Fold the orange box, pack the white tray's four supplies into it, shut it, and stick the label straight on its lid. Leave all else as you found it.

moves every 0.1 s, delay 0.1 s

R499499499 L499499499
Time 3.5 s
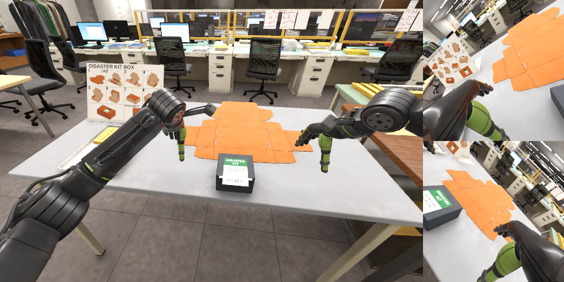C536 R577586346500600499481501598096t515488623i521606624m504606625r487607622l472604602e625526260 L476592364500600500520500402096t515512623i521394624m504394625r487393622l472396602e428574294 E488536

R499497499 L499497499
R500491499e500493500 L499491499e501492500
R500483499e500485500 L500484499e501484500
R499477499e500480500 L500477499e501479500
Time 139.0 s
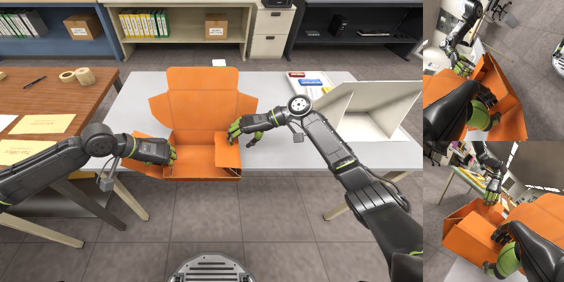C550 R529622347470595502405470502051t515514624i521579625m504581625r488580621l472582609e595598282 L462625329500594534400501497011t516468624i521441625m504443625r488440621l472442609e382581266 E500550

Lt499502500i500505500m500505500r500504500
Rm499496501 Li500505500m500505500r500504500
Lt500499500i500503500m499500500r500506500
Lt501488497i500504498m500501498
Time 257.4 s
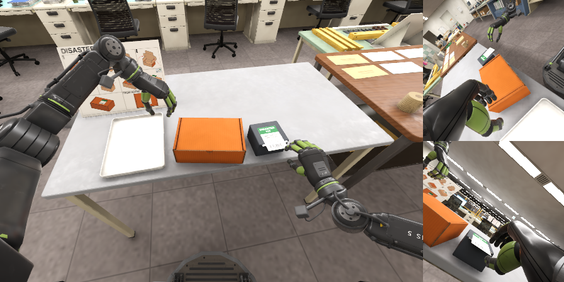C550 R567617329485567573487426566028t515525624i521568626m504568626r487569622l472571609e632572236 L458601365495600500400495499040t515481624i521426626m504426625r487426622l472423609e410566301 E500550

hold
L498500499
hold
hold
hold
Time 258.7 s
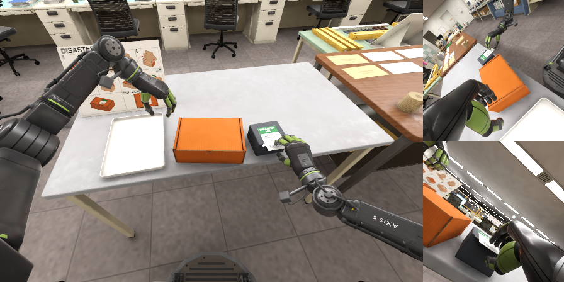C550 R562625342485567573487426566028t515525624i521568626m504568626r487569622l472571609e626586241 L457602365495600500400495499040t515481624i521426626m504426625r487426622l472423609e410566301 E500550

hold
hold
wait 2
L500499499
R499499500
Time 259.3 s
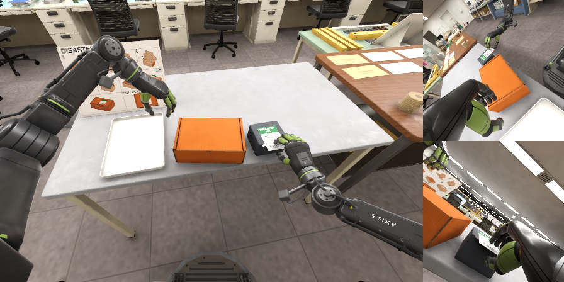C550 R563625342485567573487426566028t515525624i521568626m504568626r487569622l472571609e626586241 L457601365495600500400495499040t515481624i521426626m504426625r487426622l472423609e410566301 E500550

hold
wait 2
Rt500506500i500494500m500494500r500495500l500495500
hold
Rt500505500i500494500m500494500r500494500l500495500
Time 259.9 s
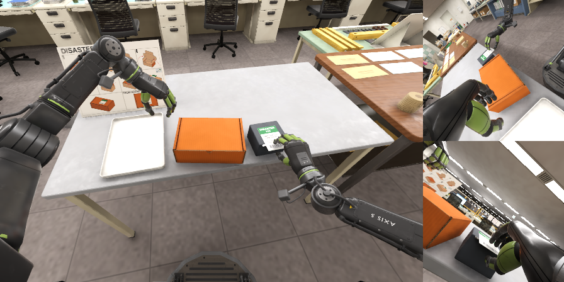C550 R562625342485567573487426566025t515527625i521567626m504567626r487567622l472569610e626587241 L458601365495600500400495499040t515481624i521426626m504426625r487426622l472423609e410566301 E500550

Rt500505500i500494500m500494500r500494500l500494500
Rt500505500i500494500m500494500r500494500l500494500
Rt500505500i500494500m500494500r500494500l500494500
Rt500505500i500494500m500499500r500494500l500494500
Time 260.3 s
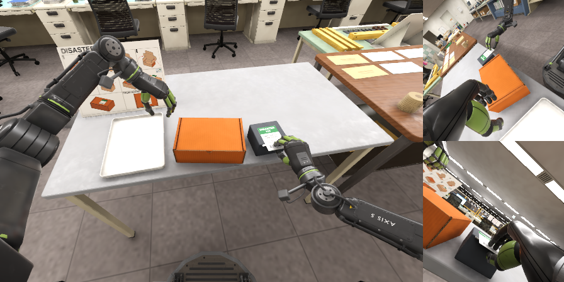C550 R562624342485567573487426566008t515535625i521558626m504558626r487558622l472561610e626587241 L458601365495600500400495499040t515481624i521426626m504426625r487426622l472423609e410566301 E500550

Rt500505500i500493500m500499499r500494500l500494500
R500500499500501500500t500503499i500496499m500496499r500493500l500493500
Rt501509496i499494497m500495498
Rt502516494i499491496m500494498r501496498
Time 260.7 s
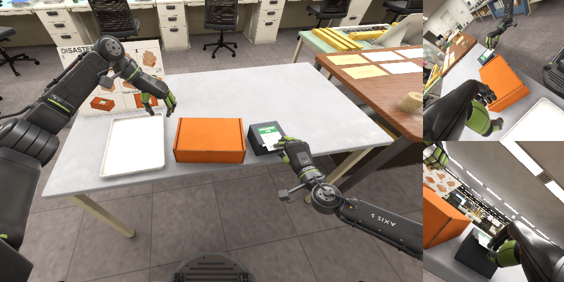C550 R562624342486567573488425565004t515536625i521555626m504556626r487552623l472553610e626587242 L458601365495600500400495499040t515481624i521426626m504426625r487426622l472423609e410566301 E500550

Rt502518493i499491496r501495498
Rm501494498l500499500
R500502499r501496498
hold
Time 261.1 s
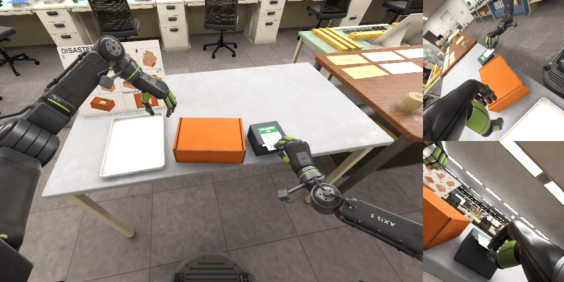C550 R563624342486566574487425565001t515538624i520553625m504555626r487551623l472551610e626587242 L458601365495600500400495499040t515481624i521426626m504426625r487426622l472423609e410566301 E500550

Rm500494497
hold
R500499499
R500493499
R500488498
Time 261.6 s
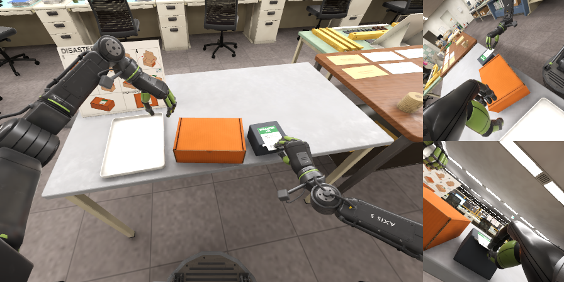C550 R563624342486566574487425565001t515538624i520553625m504555626r487551622l472550610e626587242 L458601365495600500400495499040t515481624i521426626m504426625r487426622l472423609e410566301 E500550

R500485498
R500481496
R500474493
R501468493t501511496i500491496
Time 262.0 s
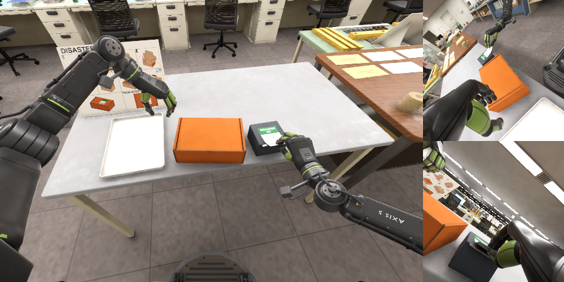C550 R563616341486567573488426566000t515542623i520553625m504553625r488548621l472550610e629581241 L458601365495600500400495499040t515481624i521426626m504426625r487426622l472423609e410566301 E500550

R501464492
R501463491
R501463491
R501471493
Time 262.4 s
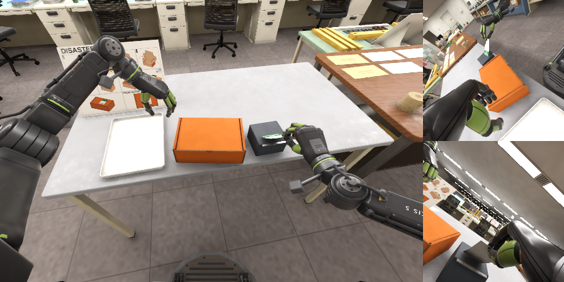C550 R563603339486567573488426566000t515542623i521553625m504553625r488548621l472550610e632573240 L458601365495600500400495499040t515481624i521426626m504426625r487426622l472423609e410566301 E500550

R500485496
hold
hold
hold
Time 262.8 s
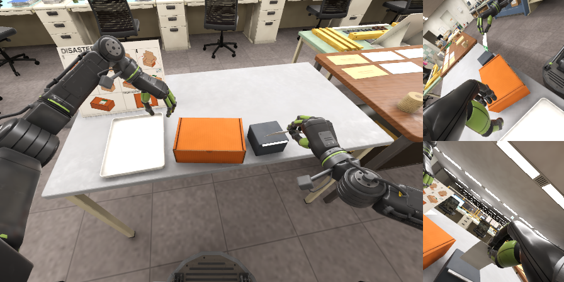C550 R564596337486567573488426566000t515542623i521553625m504553625r488548621l472550610e633567240 L458601365495600500400495499040t515481624i521426626m504426625r487426622l472423609e410566301 E500550

R475497507501502500500e487532521 L502500501
R449496514500505500500e469563544 L504501504
R437495517500506500500e453569556 L504502507
R437495517500506500500e442558556 L504502507
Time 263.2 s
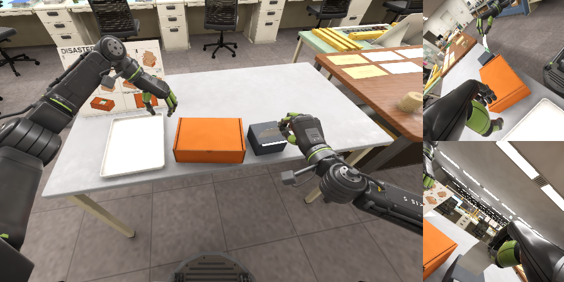C550 R550595342489567574491426566000t515542623i521553625m504553625r488548620l472550610e622588255 L459602367495600500400495499040t515481624i521426626m504426625r487426622l472423609e412566303 E500550

R438494517500506500500e435546553 L505501506500500500500
R438493515500506500500e430535549 L506500505
R439494515500506500500e428525543 L505500504
R441496515500505500500e429516535 L505501505
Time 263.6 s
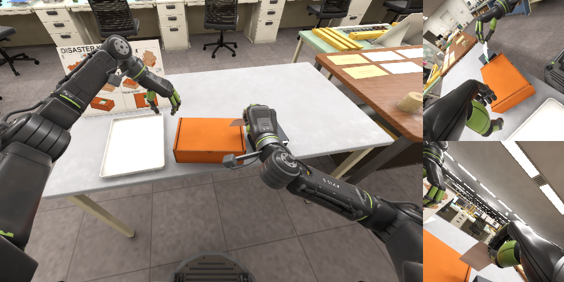C550 R524593349496567574497426567000t515542623i521553625m504553625r488548620l472550610e593604276 L461603369495600500400495499040t515481624i521426626m504426625r487426622l472423609e416565304 E500550

R446505514500505500500e438510523 L506501506
R455513512500504500500e450507513 L506501505
R474509506
R493502501 L502499499
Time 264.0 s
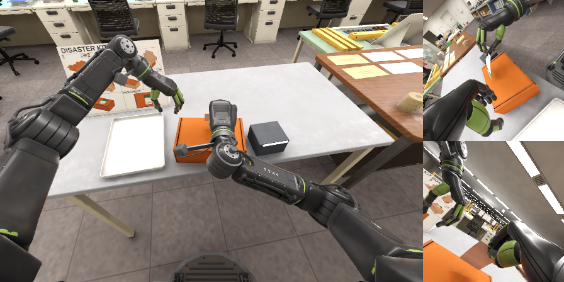C550 R503596356502567574501426567000t515542623i521553625m504553625r488548620l472550610e572607283 L464604372495600500400495499040t515481624i521426626m504426625r487426622l472423609e420564305 E500550

hold
Rt500510497i499491497m500495498
R501500499
hold
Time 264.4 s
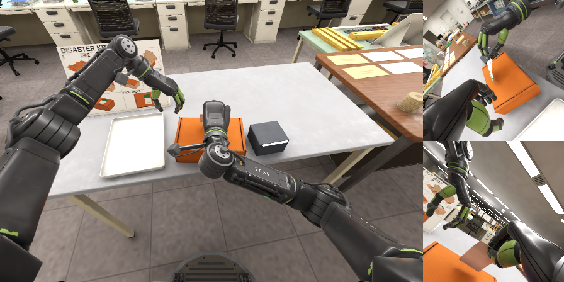C550 R502596356502567574501426567000t515542623i521553625m504553625r488548620l472550610e572607283 L464604372495600500400495499040t515481624i521426626m504426625r487426622l472423609e420564306 E500550

L501499499
hold
Rt501512496i500490496m501494497l500499500 L501498499
L501498499
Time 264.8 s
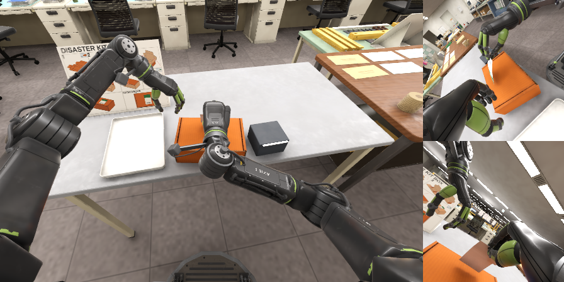C550 R502596356501567574501426567000t515542623i521553625m504553625r488548620l472550610e572607283 L464604372495600500400495499040t515481624i521426626m504426625r487426622l472423609e420564306 E500550

hold
hold
R500499506500500498500 L503500499
R499500511500500497500 L505502498
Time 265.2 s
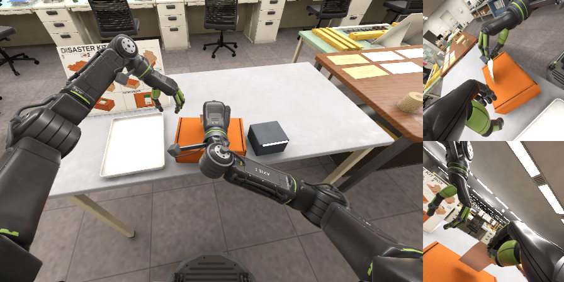C550 R502596357502567574500426567000t515542624i522552625m504553625r488548620l472549610e572607284 L464604372495600500400495499040t515481624i521426626m504426625r487426622l472423609e421564306 E500550

R499504508500500498500 L506503498
R500509501501500499500 L506503498
R501510493502500499500 L506502497
R501510488503500500500 L506502497
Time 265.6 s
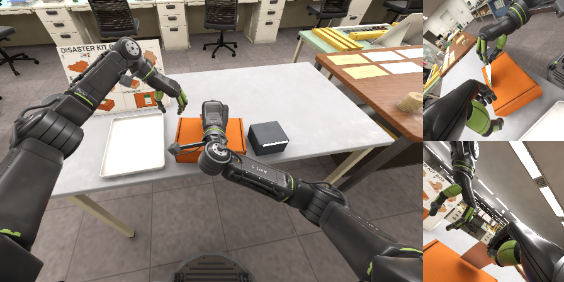C550 R502600358504566575498425566000t515542624i522552625m504553625r488548620l472549610e571608283 L467606372495600500400495499040t515481624i521426626m504426625r487426622l472423609e421565305 E500550

R500509486504500500500 L506502498
R500510487504500500500 L506502498
R501510488503500500500e505504493 L505503498
R501512489504500500500e505504494 L506503498
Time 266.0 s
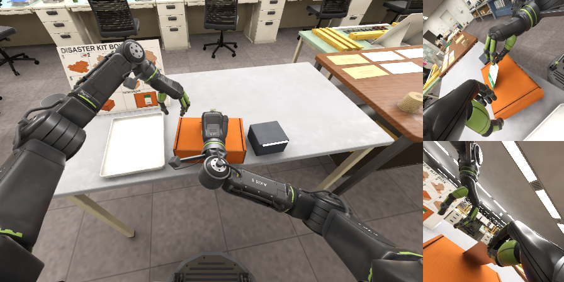C550 R502604354504562578499422562000t515542624i522552625m504553625r488548620l472549610e572610280 L469607371495600500400495499040t515481624i521426626m504426625r487426622l472423609e422566306 E500550

R500512490504500500500 L506502498
R500513490504500500500 L506502498
R501513491505500500500 L506502498
R501514492505500500500 L506502498
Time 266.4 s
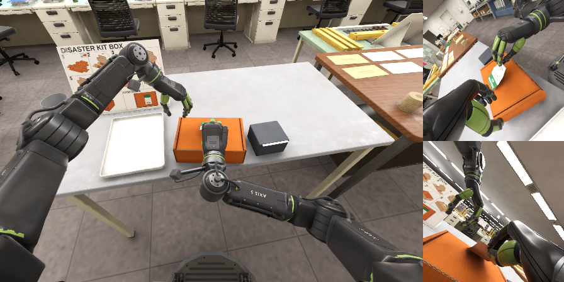C550 R502610350504557582498418557000t515542624i522552625m504553625r488548620l472549610e574613275 L471609371495600500400495499040t515481624i521426626m504426625r487426622l472423609e423567306 E500550

R500514493505500500500 L506502498
R500513493504500500500 L505502498
R500508495502500500500 L503501498
hold
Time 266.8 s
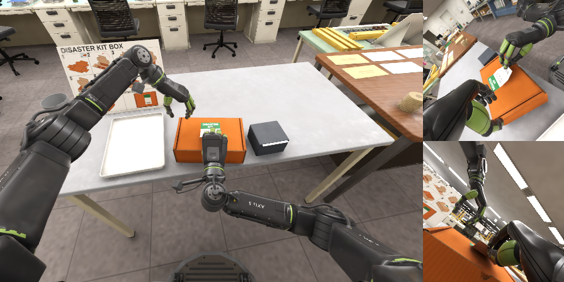C550 R502615347504552585498415552000t515542624i522552625m504553625r488548621l472549610e575615272 L473610371495600500400495499040t515481624i521426626m504426625r487426622l472423609e424568306 E500550

R500499499
hold
L503500498
L519502497
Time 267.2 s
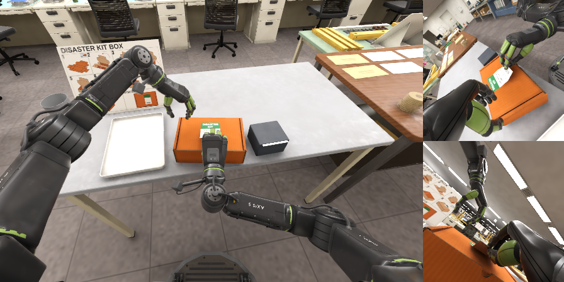C550 R501615347504552585498415552000t515542624i522552625m504553625r488548621l472549610e575615272 L473610371495600500400495499040t515481624i521426626m504426625r487426622l472423609e424568306 E500550

L537505495
R501499499 L546508494e523502505
L544510494
L531513496
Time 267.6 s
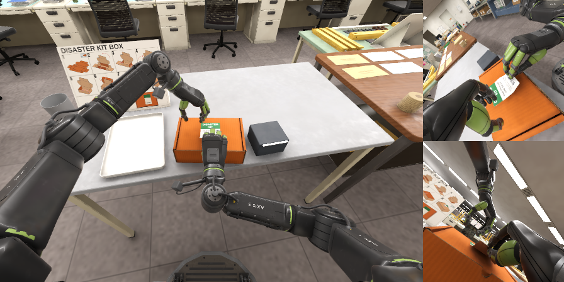C550 R501616347504552585498415552000t516542624i522552625m504553625r488548621l472549610e574615272 L491614369495600500400495499040t515481624i521426626m504426625r487426622l472423609e433570308 E500550

L517518497
L506516499
L502512499
L499506499
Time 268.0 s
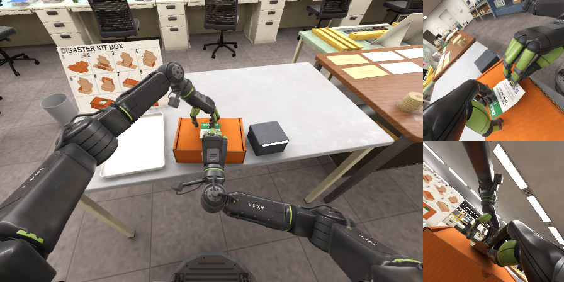C550 R501616347504552585498415552000t515542624i522552625m504553625r488548621l472549610e574615272 L495620368495600500400495499040t515481624i521427625m504426625r487426622l472423609e436573308 E500550

hold
Li500498500
hold
Li500497501m499499501
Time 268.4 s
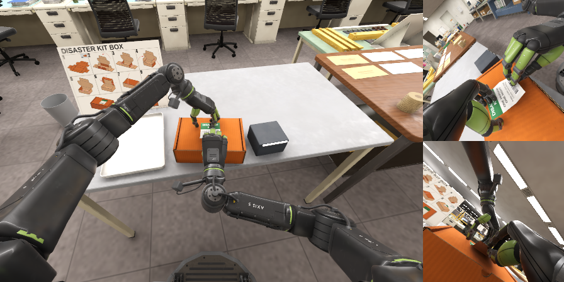C550 R501616348504552585498415552000t515542624i522552625m504553625r488548621l472549610e574615272 L495620369496600500400496500040t515481624i521427625m504426625r487426622l472423609e436573308 E500550

Li500497501
hold
L498506499
L499507499i500496501m500499501
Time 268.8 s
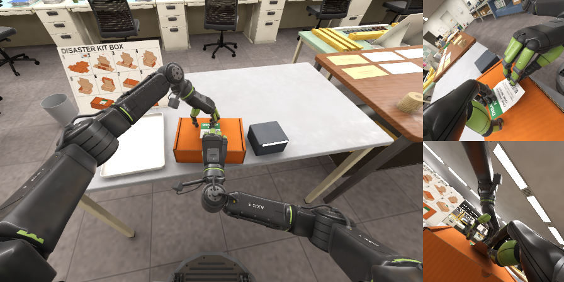C550 R502616348504552585498415552000t515542624i522552625m504553625r488548620l472549610e574615273 L495620369496600501400496500040t515481624i521427625m504426625r487426622l472423609e436573308 E500550

hold
L498508499
hold
Li500494500
Li500494501m500498502
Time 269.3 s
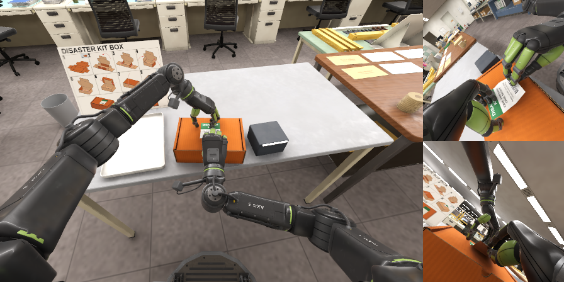C550 R502616348504552585498415552000t515542624i522552625m504553625r488548620l472549610e574615273 L496620369496600501400496500039t515481624i521428625m504427625r487426622l472423609e436573308 E500550

Rt500511496i498489496
Rt500508497i498492497m500495498 L498507499i500494501m500497502
Rt500503499i500497499m500498499 Li500493501
Rt500499500i501501500m500501500r500501500l500501500 L498508499499499502500
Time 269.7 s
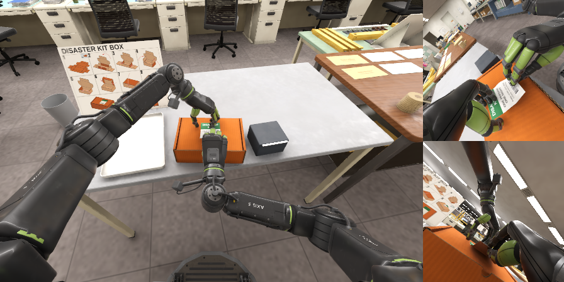C550 R502616348504552585498415552000t515542624i521552626m504553625r488548620l472549610e574615273 L496620369497600501400497500039t515481624i521427625m504426625r487426622l472423609e436573308 E500550

Rt500497500i501504500m500504500r500504500l500504500 Li500493501
Rt500495500i500506500m500506500r500506500l500505500
Rt500487500i500512500m500511500r500514501l499516501
Rt500486500l500513500 Li500493501m499497502
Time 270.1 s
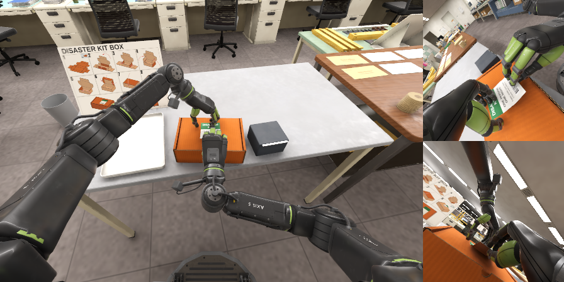C550 R501616348504552585498415552005t515537624i522557626m504558625r488553620l472554610e574615273 L495620369497600500400497499040t515481624i521427625m504426625r487426622l472423609e436573308 E500550

Rt500488500i499506500r500510501l500508499
Rt500492500l501505499 Li500492501
Li500492500
Rt499498500r499501500l500502500
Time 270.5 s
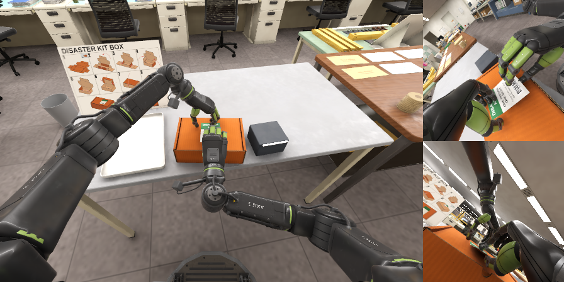C550 R502616348504552585498415552027t516523624i521565626m504565625r488565622l473567609e575615273 L496620369497600500400497499040t515481624i521426626m504426625r487426622l472423609e437573308 E500550

Rt499500500
Rt499502500 Lm499496502
Li500497501
Rt499503500 Li500498501
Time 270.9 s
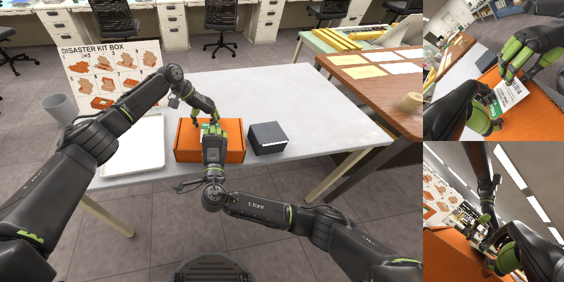C550 R501616348504552585498415552026t515524624i521565626m504565625r487566622l472568609e574615273 L496620369497600500400497499042t515481624i521422625m504426625r487426622l472423609e436573308 E500550

Rt499503500
Rt499503500 Li500499500
R501498499 Lm500495501
R501496499 Li500501500
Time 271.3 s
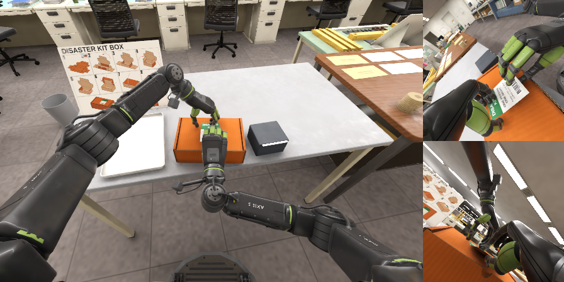C550 R501616348504552585498415552023t515527624i521565626m504565625r487566622l472568609e574615273 L496620369497600500400497499042t515481624i521422626m504426625r487426622l472423609e437573308 E500550

R500495498t499501500
R500495497 Li500502501
R500495492
R500494487 Li500503500
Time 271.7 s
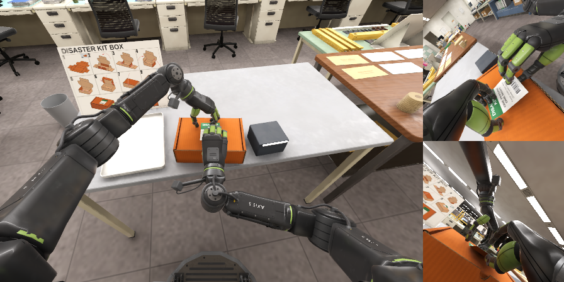C550 R501614347504552585498415552022t515528624i521565626m504565625r487566622l472568609e575615272 L496620369497600500400497499042t515481624i521423626m504425625r487426622l472423609e436573308 E500550

R500496485t501500500 Lm500496502
R500497485e503501497
R500496484 Li499503500
R500496485
